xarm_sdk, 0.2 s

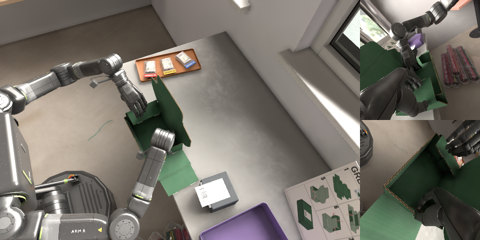R 630 -103 791, 28 -33 -90, 1 94 -34, 40, tips 20 44 124, 22 57 122, 0 141 112, -16 133 108, -28 100 105. L 545 109 857, 5 -17 -98, -28 94 -18, 38, tips 14 -21 124, 21 -75 125, 4 -75 125, -12 -72 121, -27 -74 109. Base. Camera 480 -507 1817, 21 45 -87, 92 -40 1
right.set_servo_cartesian([630.2, -103.0, 791.3, -159.6, 15.6, -175.0])
right.set_gripper_position(351)
right.move_thumb(20.2, 44.2, 123.6)
right.move_index(21.7, 56.7, 121.9)
right.move_middle(0.2, 141.1, 112.1)
right.move_ring(-15.5, 133.4, 108.1)
right.move_little(-28.1, 100.2, 104.6)
left.set_servo_cartesian([545.1, 109.4, 856.8, -169.5, 0.1, -163.5])
left.set_gripper_position(339)
left.move_thumb(14.3, -21.5, 124.4)
left.move_index(20.6, -74.7, 125.3)
left.move_middle(3.9, -74.8, 125.0)
left.move_ring(-12.5, -72.0, 121.1)
left.move_little(-27.5, -73.7, 109.4)
base.move(0.0, 0.0, 0.0)

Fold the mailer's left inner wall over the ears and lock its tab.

right.set_servo_cartesian([630.8, -106.4, 780.8, -156.9, 14.7, -174.4])
right.set_gripper_position(217)
right.move_thumb(19.6, 65.3, 113.6)
right.move_index(20.8, 45.1, 117.1)
right.move_middle(3.9, 133.6, 117.7)
right.move_ring(-15.5, 133.6, 108.0)
right.move_little(-28.2, 100.3, 104.6)
left.set_servo_cartesian([522.6, 98.7, 859.7, -169.9, 0.0, -150.0])
left.set_gripper_position(330)
left.move_thumb(15.0, -20.1, 124.1)
left.move_index(21.1, -73.1, 124.6)
left.move_middle(3.7, -73.3, 124.8)
left.move_ring(-12.8, -73.7, 121.1)
left.move_little(-27.0, -75.9, 109.4)
